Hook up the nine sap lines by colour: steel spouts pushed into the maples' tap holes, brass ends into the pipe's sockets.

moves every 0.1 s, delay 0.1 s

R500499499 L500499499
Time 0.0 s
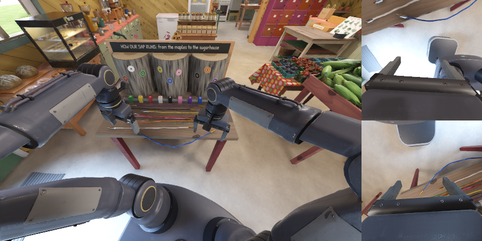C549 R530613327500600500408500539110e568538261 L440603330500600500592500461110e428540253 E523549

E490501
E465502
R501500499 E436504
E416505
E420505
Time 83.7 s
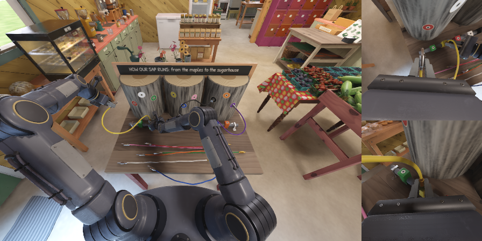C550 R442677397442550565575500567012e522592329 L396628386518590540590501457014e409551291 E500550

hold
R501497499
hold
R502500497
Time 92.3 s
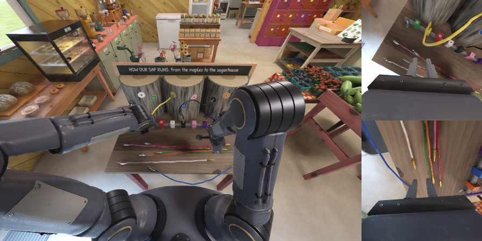C550 R554667332523597506504493600023e536541291 L452630342480588544588497547023e431533262 E500550

R530504499498495491500 L490527480499481501500
R530504499499495491500 L491530484499481501500
R529503499499495491500 L491533487499481501500
R529502500499496491500 L492535491500481501500
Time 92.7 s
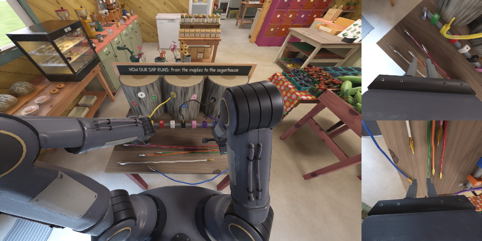C550 R565669332533594506497495600023e533543294 L448641336469588536574499567023e437533267 E500550

R528502500498496491500 L493536494500481501500
R525502500499496492500 L493537496500481501500
R522502499499496493500 L493537498500482501500
R518501499499497494500 L494535499501483501500
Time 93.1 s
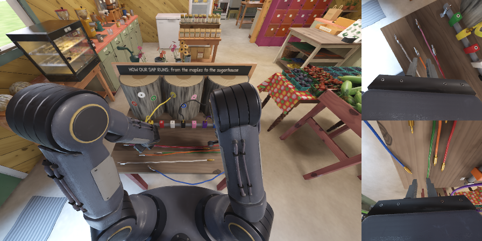C550 R576670332544590506490498599023e528547298 L445657334459587526553500585023e456536281 E500550

R515501499499498495500 L495532499501484501500
R510501499 L497523499501489500500
R507500499500499498500 L498516498500493500500
R504499499 L499507498500496500500
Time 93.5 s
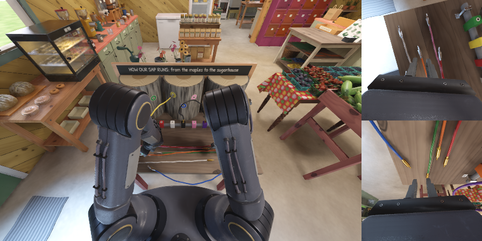C550 R582670331549587506487500599023e525551302 L443670333453587518535500594023e471546295 E500550

L499502499
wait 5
R499500499
hold
hold
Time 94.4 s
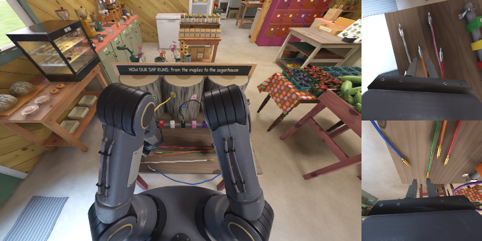C550 R582670332549587507487500599023e525551302 L443670333453586517533500594023e471546296 E500550

R500500499
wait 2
L499500500
L499503501499501501500
L500506502497502501500e493506512
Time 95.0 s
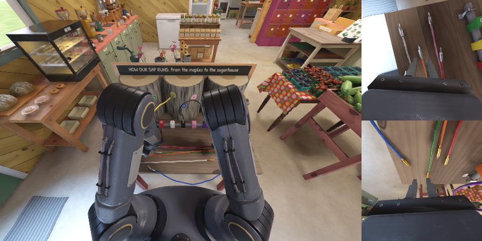C550 R582671332549587507487500599023e525551302 L442670334453586517533500594023e471546296 E500550

L501510503496502502500e485508518
L501512505495503502500e480511522
L501514507495503502500e478514525
L503515511496503501500e473516527
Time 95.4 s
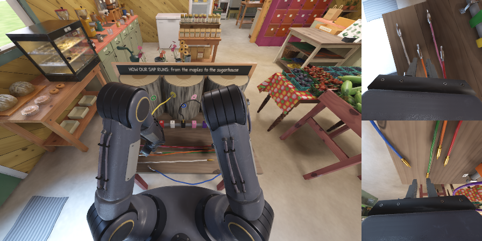C550 R582670332549587507487500599023e525551302 L443675336451586513537507593023e467549303 E500550

L504515514497503501500e468519528
L504514517e464521527
L503511519500501499500e461521523
L502509521502500498500e460522519
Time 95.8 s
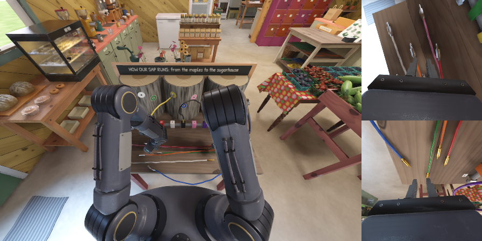C550 R582670332549587507487500599023e525551302 L444681342450586511540511591023e454557314 E500550

L501506523504499498500e461522515
L499503523505497498500e463521512
L497500522505496498500e467518508
L495498519505496498500e472516505
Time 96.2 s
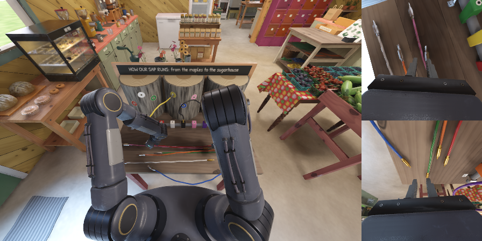C550 R582670331549587507487500599023e525551302 L444683353452587514537505593023e435568321 E500550

L495497514504497499500e478512502
L497498508503498499500e486508501
L499499504e493504501
hold
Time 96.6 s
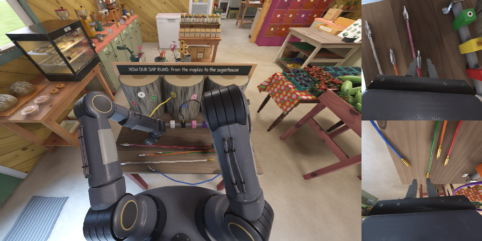C550 R582670331549587507487500599023e525551302 L443683358453587516533500594023e428571322 E500550

hold
hold
hold
L500499499
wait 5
R500500499499500500500
R499503497498500500500
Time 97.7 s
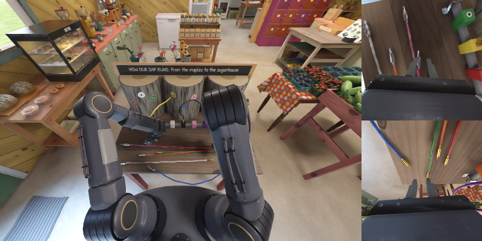C550 R582670331549587507487500599023e525551302 L443683358453587517533500594023e428571322 E500550

R497507496496499501500e508502507
R496511494494499501500e515503510
R495514493492499502500e520504513
R494517492491499502500e524506515
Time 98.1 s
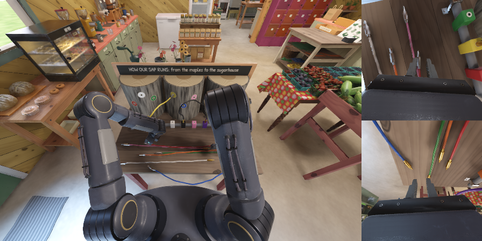C550 R581673330548587502486505599023e528552304 L443683358453587517533500594023e428571322 E500550

R493517493491498502500e528507516
R493517494491498502500e532508516
R493515498492498502500e535509515
R493514502493497502500e539510514
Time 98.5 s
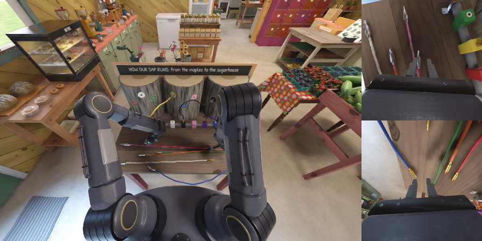C550 R578681328546588491483518597023e538555310 L443683358453587517534500594023e428571322 E500550

R493511507495497502500e542511512
R495507512498498501500e542511509
R497504518502499501500e543511506
R499500523504499500500e542511503
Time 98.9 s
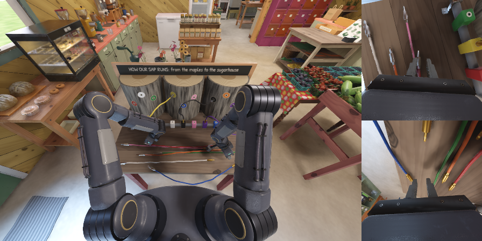C550 R576685331545588486479525595023e555559315 L443683358453587517534500594023e428571322 E500550

R502496526506500499500e540511500
R505493528508501499500e538511498
R507490528510502498500e535510496
R509487526510503498500e531509495
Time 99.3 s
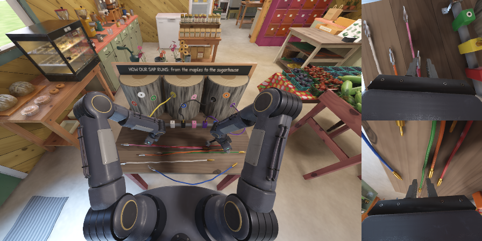C550 R577684343546589495480516597023e575564315 L443683358453587517534500594023e428571322 E500550

R510486524510503498500e526508494
R510487520508503498500e520506494
R509489516507503498500e516506495
R507491510505502499500e511504497
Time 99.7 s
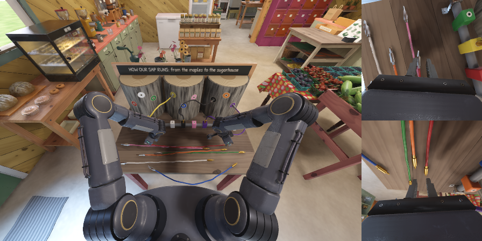C550 R580679352548588503484505599023e583566313 L443683358453587517533500594023e428571322 E500550

R504494505503501499500e506502499
hold
R499500500501500500500
hold
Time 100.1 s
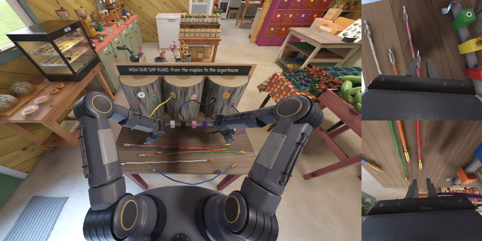C550 R582677355550587506487500599023e586567312 L443683358453587517533500594023e428571322 E500550

hold
hold
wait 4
R500502499 L499502498500498500497
R499506498500501500500 L499505497500495500500
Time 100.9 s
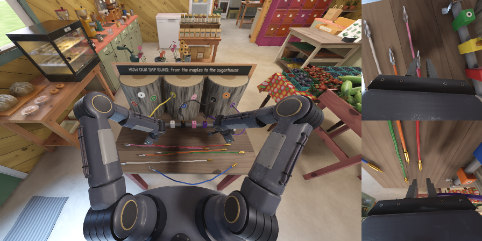C550 R582677355549587507487500599023e586567312 L443683358453587516533500594023e428571322 E500550

R499510498 L499509495500493500500
R498513499500501500500 L499510495501492500500
R499515499500501500500 L499509495501492500500
R498516498500502500500 L499507496500494500500
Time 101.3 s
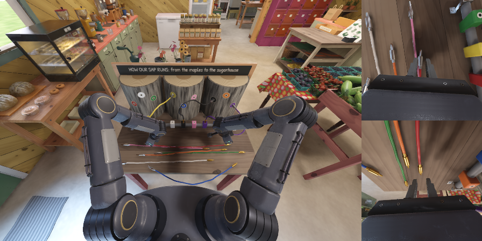C550 R582682355549587506488500599023e586570314 L442687356451587512524500597020e429574324 E500550

R498515498 L499507498
R498512499500501500500 L500507500
R499509499 L501505503
R500507498 L501502506
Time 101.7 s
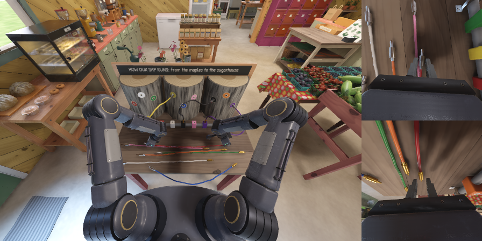C550 R581688355550587505490500600023e585574317 L442690356451587510520500598020e430577325 E500550

R500506498 L501501507
R500505499 L501501507
R499505500 L501502505
R499505499 L500504501
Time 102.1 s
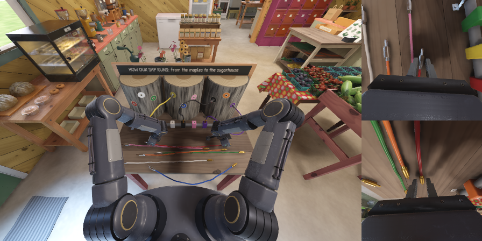C550 R581691355550587505490500600023e584576319 L443691359451587510520500598020e431578326 E500550

R500505499 L500505499
R500504499 L500505499
L500503499
hold
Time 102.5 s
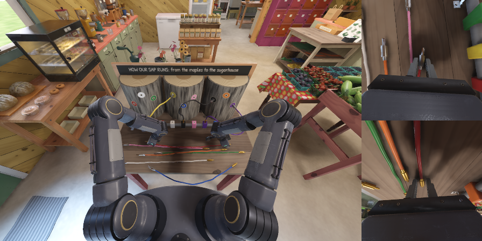C550 R581693354550587505490500600023e584578320 L443693359451587510520500598020e431580327 E500550

hold
R500500499500500500477 L500501499500500500480
hold
hold
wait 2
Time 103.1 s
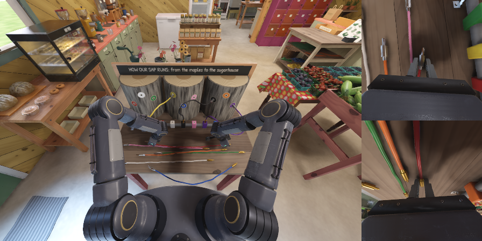C550 R581693355550587505490500599013e584578320 L443693359451586510520500598016e431580327 E500550

hold
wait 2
R500492499 L499492499
R500482498500501500500 L499483498e494490493
R499470492501501501500 L500471492500501500500e492480487
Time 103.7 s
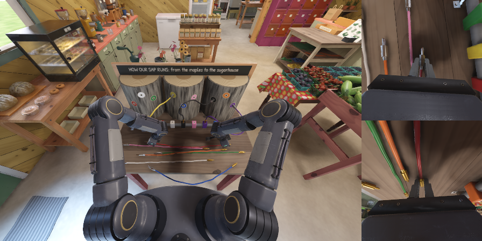C550 R581692354550587505490500600012e584577319 L443692359451586510520500598014e431579327 E500550

R498465481501501503500 L500465482500503500500e492472482
R498470466502503506500e513470469 L502469469500507500500e493470479
R497480454503505508500e515472464 L502478457500510500500e495473480
R497481453504506511500 L503479456500513500500e496473477
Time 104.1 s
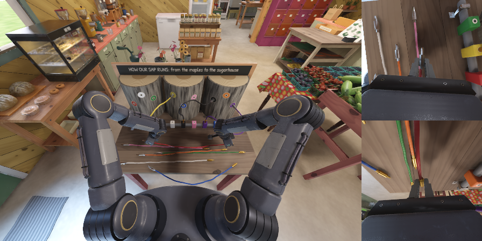C550 R581680347546589505493498600012e587565309 L443680352452587513525500597014e428568320 E500550

R495475460505506513500 L504472462500515500500e495470472
R493467473506507515500 L505463476500517500500e492468466
R489462487506508515500 L504458490499518500500
R479465497505507516500 L497463500499517501500
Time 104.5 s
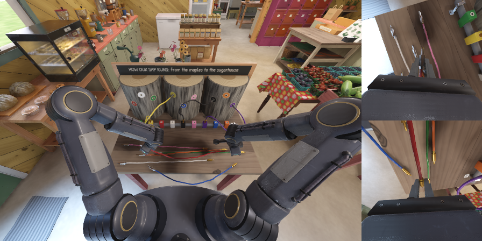C550 R579669331530595509502490599012e592552289 L445668337455586523545499589014e425556308 E500550

R467471502505507517500 L490471504499516501500
R455484504504506515500 L484482505499514501500
R446493506503505514500 L480488505499513501500
R441498506502504514500 L477493505499513501500
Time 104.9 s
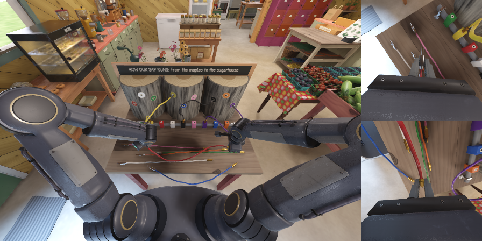C550 R566658331509599514515485598012e589544276 L442656339461586532565501576014e420547293 E500550

R442499505502504514500e499507519 L476495505498512501500
R441500505503504514500e497508522 L474495505498512501500
R441500505502505514500e494508524 L474495506499512501500
R440499505502505513500e486505525 L474495506499513501500
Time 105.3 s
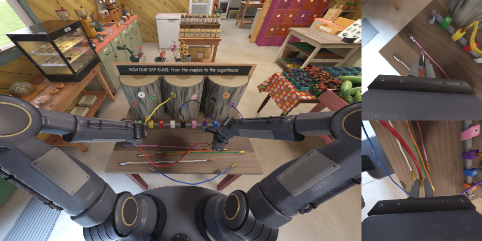C550 R542657334491598517524486596012e588547284 L432653341466587536578504563014e415544283 E500550

R441499505502505513500e476500523 L474495506498513501500
R442499505502504513500e467495519 L475495506498512500500
R443498505502505513500e462494517 L477496506498512500500
R442498507502505514500e456494515 L478496508498512500500
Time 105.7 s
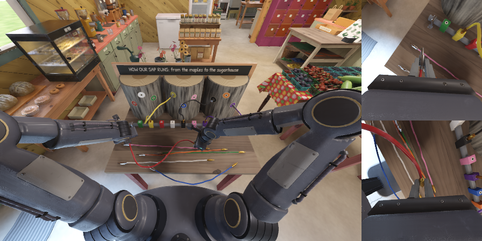C550 R517657336474594520533489594012e579547293 L421651344472588540588506548014e413542274 E500550

R445499510502506514500e453495513 L481497509499512500500
R447501517503507514500e452500513 L482496512499513500500
R450502524504508513500e455505516 L483496516499514500500
R458503533505508513500 L484496523500516499500
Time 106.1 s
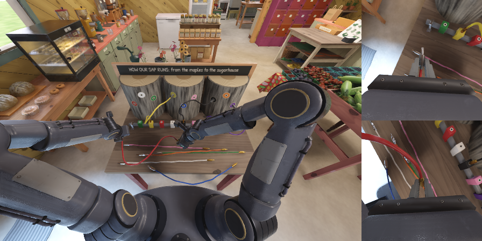C550 R493658341458587526543494590012e559545299 L412650348480588542595507531014e411542271 E500550

R464504539506509513500 L486496530500519499500
R473506544506509512500e478520524 L491496536501519498500
R478507548507510511500e487526528 L496496541501520498500
R483507549507510510500e495530529 L499497542502519498500
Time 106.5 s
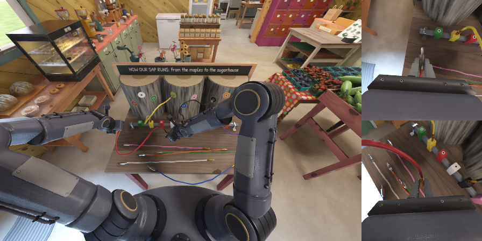C550 R476660360447575540556496582012e545554311 L406649363495589546600504503014e401550276 E500550

R484507551507510510500e499533530 L499497544502519498500
R483506550507509510500e500535529 L499496545503519498500
R484506549507509510500e497537527 L501497545503519498500
R485505545507508510500e495535523 L506500544502515498500
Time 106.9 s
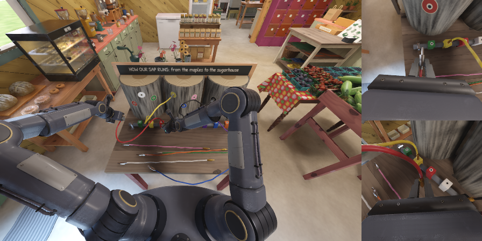C550 R469663381444563554568497573012e543568323 L406648382511587547597501476014e390565285 E500550

R488504539507507509500e498534520 L510503540501509499500
R492503528505505507500e501528515 L511503531501504500500
R495502519503503505500e502521510 L509503520501502501500
R498499509e501511505 L505501508
